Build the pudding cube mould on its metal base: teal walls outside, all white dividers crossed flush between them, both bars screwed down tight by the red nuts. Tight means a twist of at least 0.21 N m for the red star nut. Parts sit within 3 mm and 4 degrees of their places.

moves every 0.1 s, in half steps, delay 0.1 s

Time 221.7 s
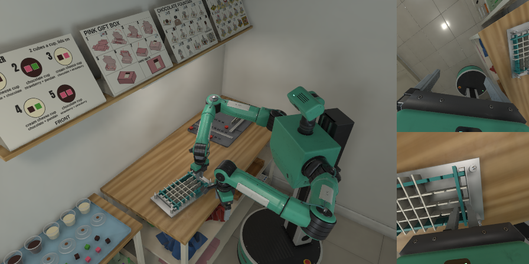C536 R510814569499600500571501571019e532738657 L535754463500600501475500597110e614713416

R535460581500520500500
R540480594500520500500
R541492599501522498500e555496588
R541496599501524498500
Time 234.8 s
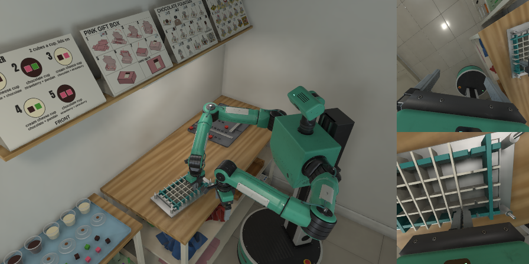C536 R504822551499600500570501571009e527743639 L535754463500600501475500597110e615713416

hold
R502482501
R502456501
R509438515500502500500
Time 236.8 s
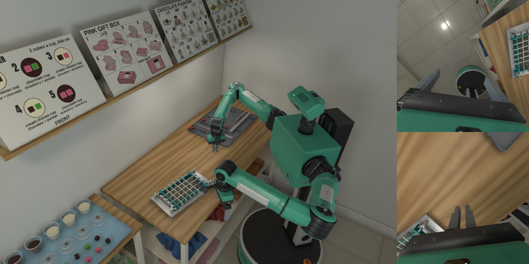C536 R536806624499600500596501529012e575740708 L535754463500600501475500597110e614713416

R543498593500520500500
R545498595501518498500
R544498596501518498500e622532526
R544498596500518500500e626538516
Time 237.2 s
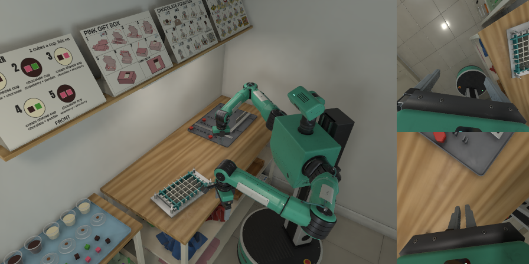C536 R545806645499600500599501515012e602746719 L535754463500600501475500597110e614713416

R543500593502518501500
R543500593503520500500
R543498593501520498500
R544498596500518500500e602524484
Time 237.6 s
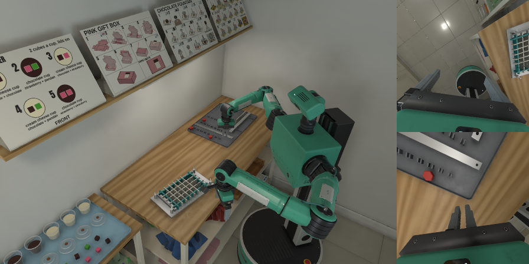C536 R554806667499600501600501500012e630754721 L535754463500600500475500597110e614713416

R544500596502518501500e595518481
R544498596502520501500e584514478
R544498596501520498500e571510478
R544498596501520498500e564508477
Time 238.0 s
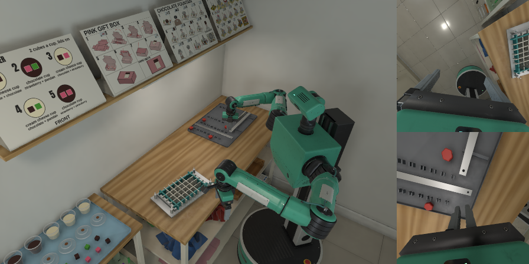C536 R564806688499600500599501486012e652758717 L535754463500600500475500597110e614713416

R542498595502518501500e554506477
R542500595502518501500e547502479
R544500599503520500500e541502481
R545498597503520500500e534500483
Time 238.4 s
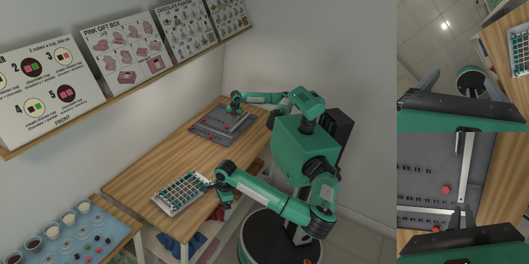C536 R573806710499600500596501471012e666760712 L535754463500600500475500597110e614713416

R544498596500518500500e526498487
R542502595500518500500e517498491
R545506595503520500500e513498493
R540512588503518500500e509502495
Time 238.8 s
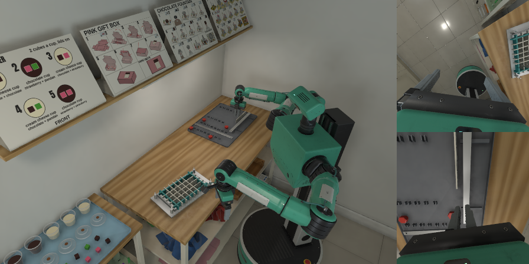C536 R582807731500600500591500458012e672760709 L535754463500600500475500597110e614713416

R536520577503516500500e501504498
R529528564503512500500e501506498
R521528545500508500500
R514524527500506500500
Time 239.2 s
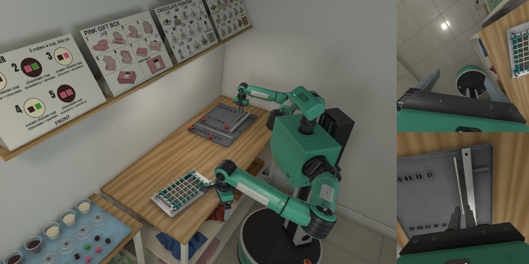C536 R590811749500600501585500447012e673761708 L535754463500600500475500597110e614713416

R507516513
R505508504
hold
hold
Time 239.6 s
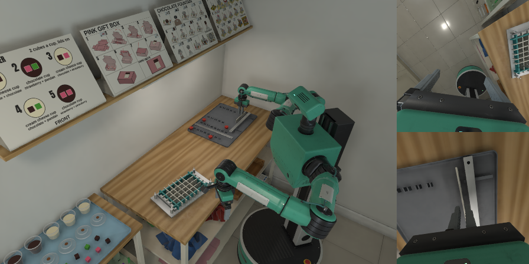C536 R591815753500600501583500445012e673761708 L535754463500600500475500597110e614713416

hold
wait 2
R502498497500502500500
hold
R502496497
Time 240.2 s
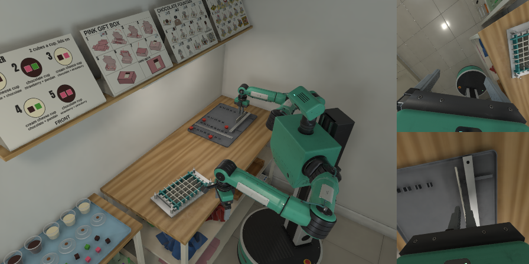C536 R591816753500600501583500444012e673761708 L535754463500600500475500597110e614713416

hold
hold
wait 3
R501512498
R501526498502500501500
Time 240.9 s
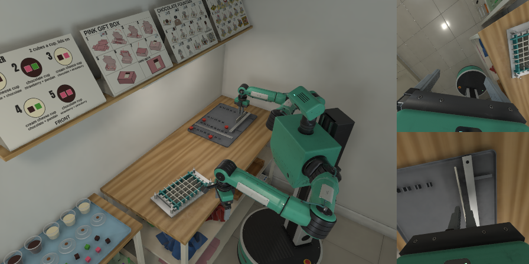C536 R591815752500600501583500444012e673761708 L535754463500600500475500597110e614713416

R501532498e500514497
R503532500e496516499
R503524500e494512501
R501516498
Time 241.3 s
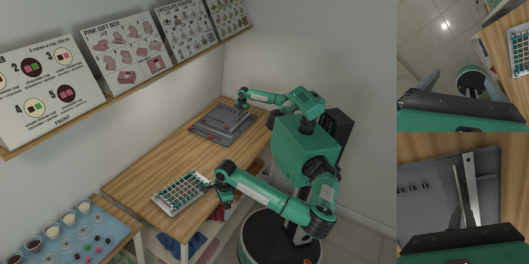C536 R591822752500600501583501444012e673764707 L535754463500600500475500597110e614713416

R501508498
hold
hold
R501496498500500500488
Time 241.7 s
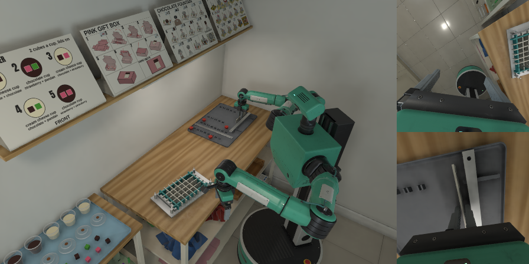C536 R591825752500600501583501444012e673765707 L535754463500600500475500597110e614713416

hold
hold
R503498500
R503494500
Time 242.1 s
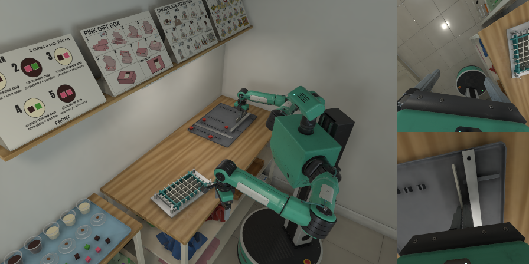C536 R591825752500600501583501444004e673764707 L535754463500600500475500597110e614713416

R503470500
R501444496500498500500e504484501
R492426478500494500500e499480504
R482420458500490500500e499480504
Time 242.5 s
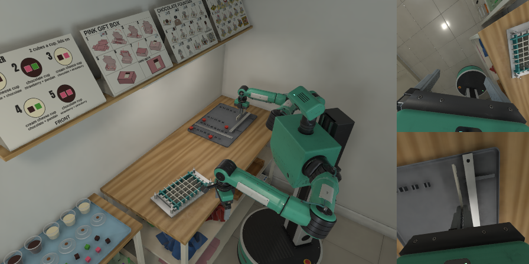C536 R591817752500600501584501445004e673762708 L535754463500600500475500597110e614713416

R471436434500486500500e496486505
R462460413498482499500e492492507
R456478404498480499500e488496508
R456488404499480502500e483502509
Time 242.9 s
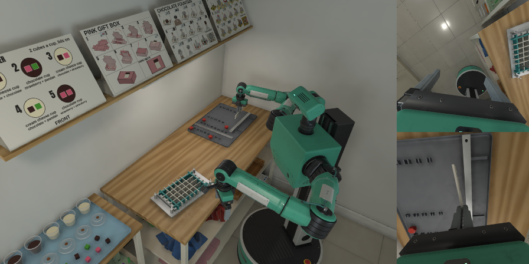C536 R584805736501600502589500455004e673759708 L535754463501600500475500597110e614713416

R456496401499480502500e474500513
R456498401497480500500e466500517
R456498398497480500500e457502519
R458498402497480500500e453498521
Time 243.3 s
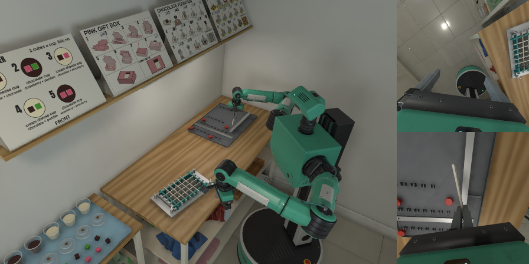C536 R574804714500600502595501470004e668759711 L535754463500600500475500597110e614713416

R458498402500480500500e444492525
R458498402500480500500e436492526
R458498402497478500500e424492524
R456498404497480500500e414486524
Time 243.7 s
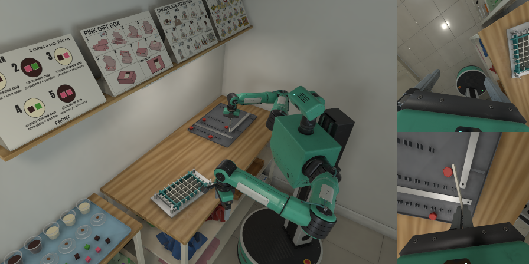C536 R564804693500600502599500485004e656758716 L535754463500600500475500597110e614713416

R456498404500480500500e407486523
R458498402500480500500e398486519
R458496402499480502500
R458496402499480502500
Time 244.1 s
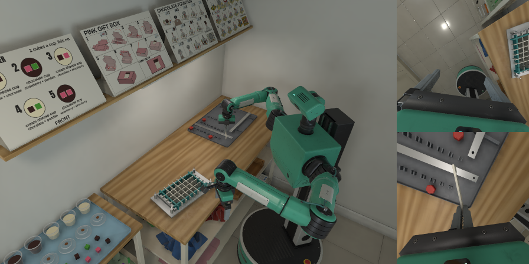C536 R554804671500600502600500500004e635755721 L535754463500600500475500597110e614713416

R458498402500480500500
R456498404498480499500
R456498404497480500500
R458498402499480502500
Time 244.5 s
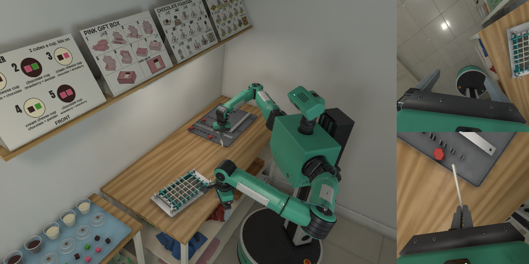C536 R544804649500600501599500516004e608748720 L535754463500600500475500597110e614713416

R456498404499480502500
R455498403500480500500
R456498404500480500500e379470437
R456498404499480502500e390470433
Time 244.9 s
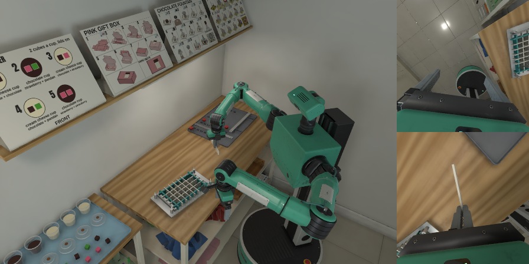C536 R534805628500600501595499531004e581742711 L535754463500600500475500597110e614713416

R456496404499480502500e398474429
R456496404499480502500
R457498407499480502500
R456498404499480502500
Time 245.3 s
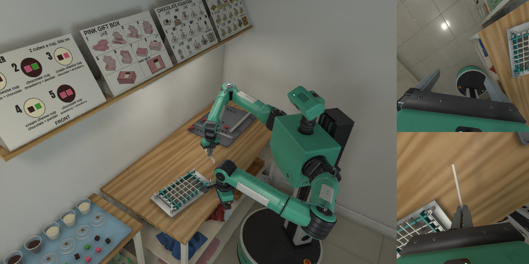C536 R524804606500600501589500545004e558736695 L535754463500600500475500597110e614713416

R456498404499480502500
R456500404499480502500e434488409
R457500407499480502500
R455502408499480502500
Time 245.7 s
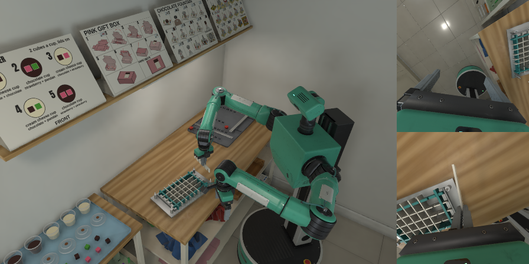C536 R515805584500600501581500559004e541734675 L535754463500600500475500597110e614713416

R460512415499482502500
R466520427499484502500
R474522446499488502500
R485522465499492502500
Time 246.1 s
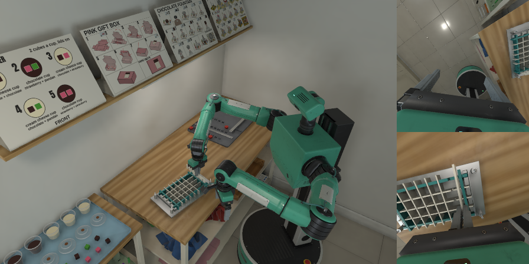C536 R506808566500600500573500569004e532735656 L535754463500600501475500597110e614713416

R494514485
R500504497500498500500
hold
hold
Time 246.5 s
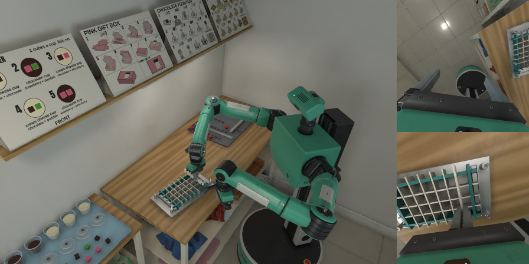C536 R505811563500600500570500571004e530737651 L535754463500600501475500597110e615713416

hold
hold
R502498504
R501498506
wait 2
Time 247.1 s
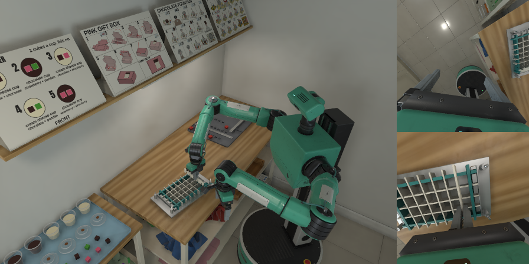C536 R505811563500600500570500571004e530737651 L535754463500600501475500597110e615713416

hold
R501504498
R500508497
hold
hold
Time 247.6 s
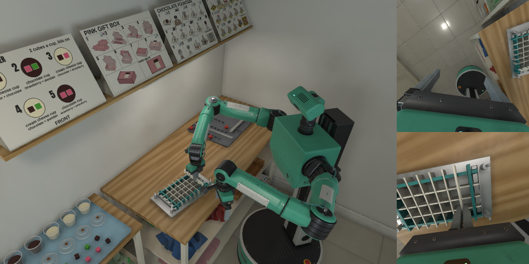C536 R504812563500600500570500571004e530738651 L535754463500600501475500597110e615713416

hold
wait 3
R503506500
R503514500499500502500
R502518501
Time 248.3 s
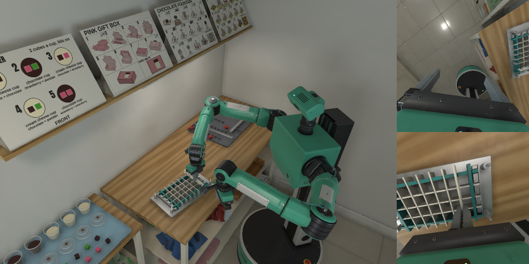C536 R504813563500600500570500571004e530738651 L535754463500600501475500597110e615713416

R502516501
R502518501
R502518501
R502516501
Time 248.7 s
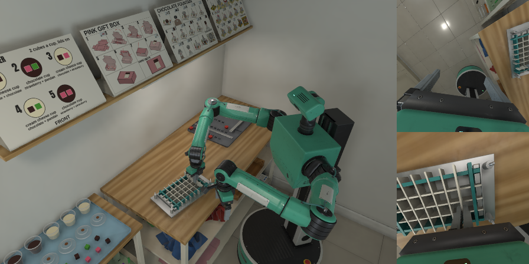C536 R504817563499600500570501571004e530741650 L535754463500600501475500597110e615713416

R502512501
R502512501
R503514500e498504493
R503510500
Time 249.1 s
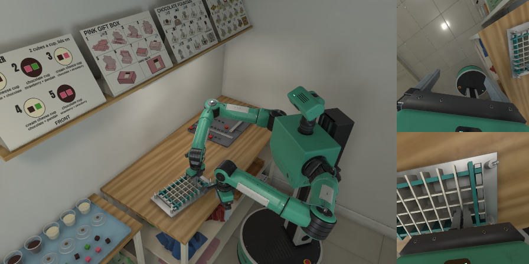C536 R504821563499600500570501571004e529742650 L535754463500600501475500597110e615713416

R502504501
hold
hold
hold
R502500501500500500512
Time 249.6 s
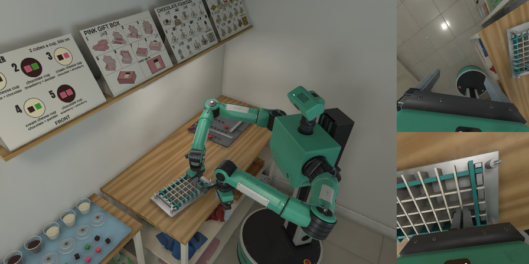C536 R504822563499600500570501571004e529743650 L535754463500600501475500597110e615713416

hold
hold
R502498501
R502484501
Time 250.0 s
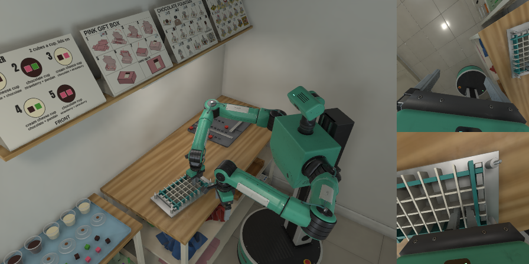C536 R504822563499600500570501571016e529743650 L535754463500600501475500597110e615713416

R502458501
R506438515500498500500
R512432543
R518444571500496500519
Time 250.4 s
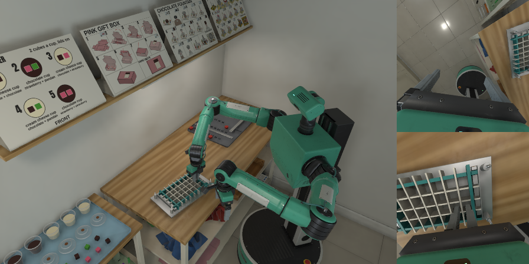C536 R505813565499600500570501572016e530739652 L535754462500600501475500597110e615713416

R521468589500496500500
R523484600500496500500e544490586
R526494602501496498500
R526498602501496498500
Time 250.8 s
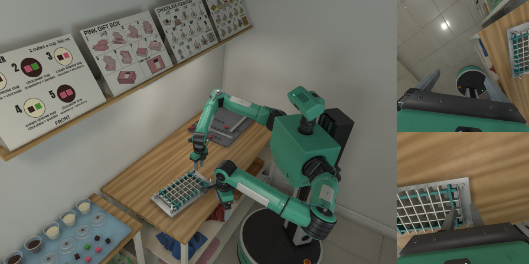C536 R509806585498600500568501574035e538735670 L535754463500600501475500597110e615713416

R524498601500496500500
R526498602500496500500
R526498602501494498500
R524500601e570504566
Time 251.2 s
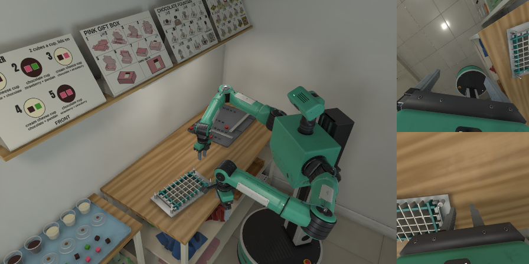C536 R514806607499600500565501576035e552737689 L535754463500600501475500597110e614713416

R524500601501496498500
R526498600500496500500
R524498601500496500500
R524498601500494500500
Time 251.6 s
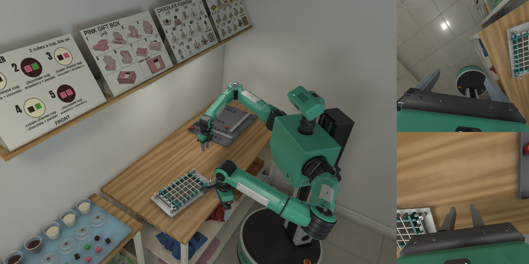C536 R519806630499600500562501578035e570739705 L535754463500600501475500597110e614713416

R524498601
R526498600503496500500
R526498600503496500500
R524498598500496500500
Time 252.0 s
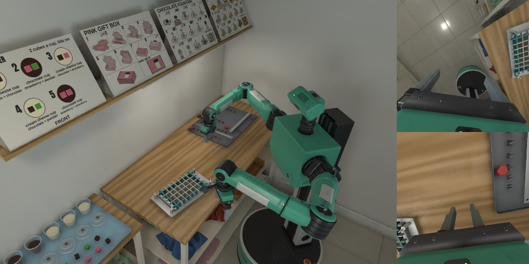C536 R524806653499600500559500580035e590744715 L535754463500600501475500597110e614713416

R523498600500496500500
R524498601500494500500e576518514
R524500598e571522510
R524498598502496501500
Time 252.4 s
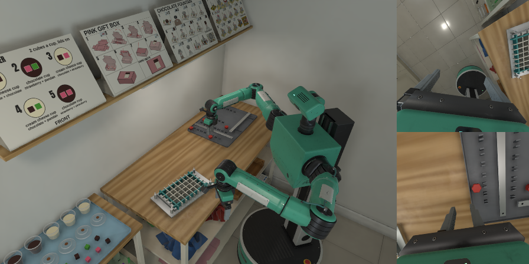C536 R529806675500600500557501582035e609748720 L535754463500600500475500597110e614713416

R523498600503494500500
R522500594
R521502589502496501500e541514500
R518504573
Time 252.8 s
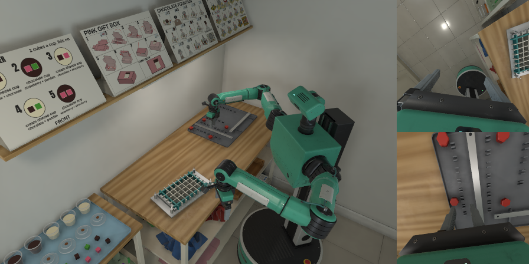C536 R533807697500600500554500584035e622751721 L535754463500600500475500597110e614713416

R515506555
R511506537501498498500
R507504521
R504500508
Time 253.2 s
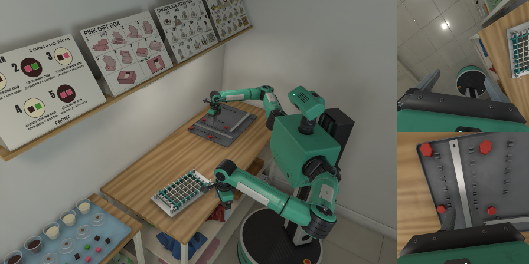C536 R536808708500600500552500585035e628753721 L535754463500600500475500597110e614713416

hold
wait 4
R502498497
hold
R502496497
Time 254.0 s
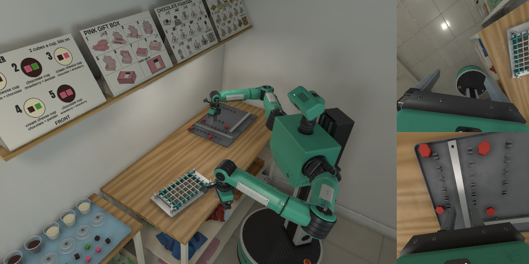C536 R536809709500600501552499585035e628752721 L535754463500600500475500597110e614713416

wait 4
R501498498
hold
hold
R503516500
R503534500500500503500
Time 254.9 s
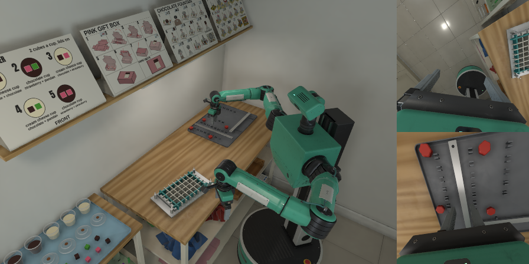C536 R536809708500600501552499585035e628752721 L535754463500600500475500597110e614713416

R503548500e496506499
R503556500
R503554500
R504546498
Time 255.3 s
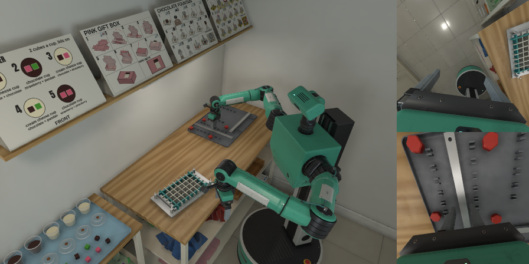C536 R536821709499600501552500585035e628753721 L535754463500600500475500597110e614713416

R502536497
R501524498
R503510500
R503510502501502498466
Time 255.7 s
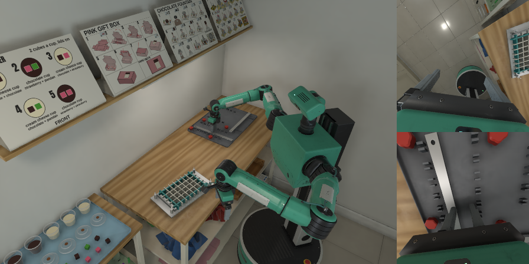C536 R536827708499600501552500585034e627751721 L535754463500600501475500597110e614713416

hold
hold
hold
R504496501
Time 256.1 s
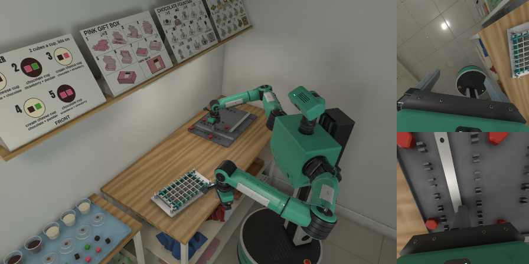C536 R535827708499600501553500585000e626751721 L535754463500600501475500597110e614713416

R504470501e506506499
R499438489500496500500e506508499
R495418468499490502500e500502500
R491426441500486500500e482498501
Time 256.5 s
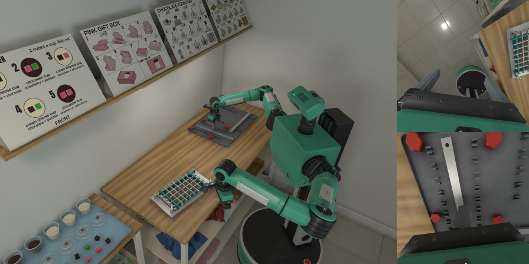C536 R535818707499600501551500586000e628753721 L535754463501600500475500597110e614713416

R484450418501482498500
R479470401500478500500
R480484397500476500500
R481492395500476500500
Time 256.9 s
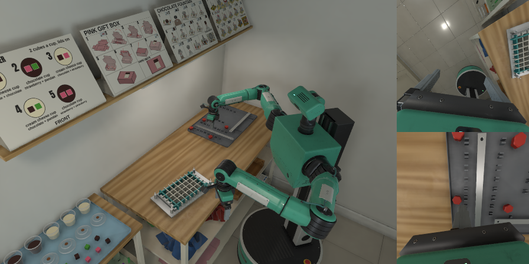C536 R531809688499600501538500593000e621751721 L534754463501600500475500597110e614713416

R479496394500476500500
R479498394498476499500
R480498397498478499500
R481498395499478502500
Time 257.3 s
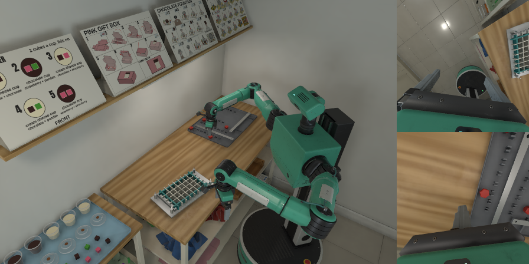C536 R527808665499600501520499598000e605747720 L535754463500600500475500597110e614713416

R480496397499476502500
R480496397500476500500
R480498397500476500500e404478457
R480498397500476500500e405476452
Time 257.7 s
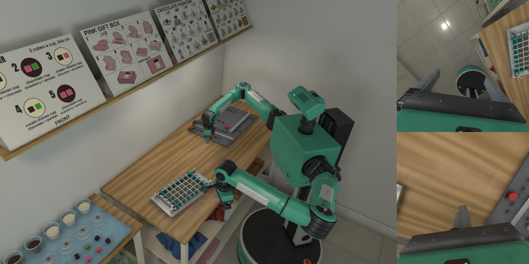C536 R522808642499600501502499600000e585743713 L535754463500600500475500597110e614713416

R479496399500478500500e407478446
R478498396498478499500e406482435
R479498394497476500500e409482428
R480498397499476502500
